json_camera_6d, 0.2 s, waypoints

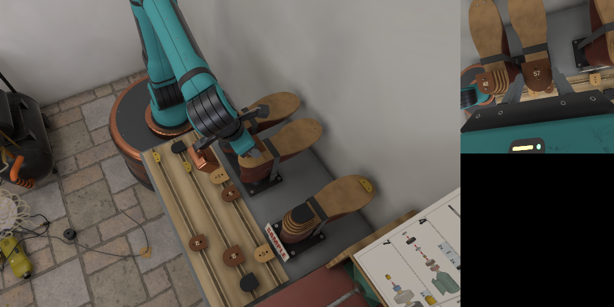R 53 -23 838, 41 27 87, 47 76 -45, 56. Camera 1707, 0 -50 -86
{"arm": {"position": [0.053, -0.023, 0.838], "rotation": [0.785, -0.592, -0.180, 0.467, 0.758, -0.455], "gripper": 0.056}}

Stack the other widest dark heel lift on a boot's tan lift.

{"arm": {"position": [0.054, -0.018, 0.847], "rotation": [0.790, -0.587, -0.177, 0.464, 0.761, -0.453], "gripper": 0.047}}
